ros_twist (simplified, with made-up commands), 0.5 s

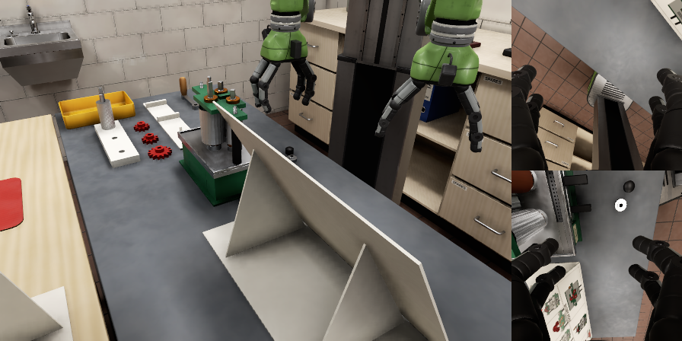R 449 24 1038, 0 0 -100, -92 38 0, 81, tips 18 -49 147, 18 47 147, -18 47 147, -18 -47 147. L 456 337 1059, 0 0 -100, 32 -95 0, 126, tips 18 74 147, 18 -74 147, -18 -74 147, -18 74 147. Base. Camera 1089 503 1345, -64 -56 -52, -65 76 -1

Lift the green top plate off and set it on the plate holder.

right_twist: {linear: {x: 0.095, y: -0.101, z: 0.153}, angular: {x: 0.02, y: 0.00, z: 0.05}}
right_gripper: {position: 0.096}
right_thumb: {thumb_x: 0.000, thumb_y: -0.002, thumb_z: 0.000}
right_index: {index_x: 0.000, index_y: 0.003, index_z: 0.000}
right_middle: {middle_x: 0.000, middle_y: 0.003, middle_z: 0.000}
right_ring: {ring_x: 0.000, ring_y: -0.003, ring_z: 0.000}
left_twist: {linear: {x: 0.000, y: 0.000, z: 0.000}, angular: {x: 0.00, y: 0.00, z: 0.00}}
left_gripper: {position: 0.126}
left_thumb: {thumb_x: 0.000, thumb_y: 0.000, thumb_z: 0.000}
left_index: {index_x: 0.000, index_y: 0.000, index_z: 0.000}
left_middle: {middle_x: 0.000, middle_y: 0.000, middle_z: 0.000}
left_ring: {ring_x: 0.000, ring_y: 0.000, ring_z: 0.000}
cmd_vel: {linear: {x: 0.000, y: 0.000}, angular: {z: 0.000}}
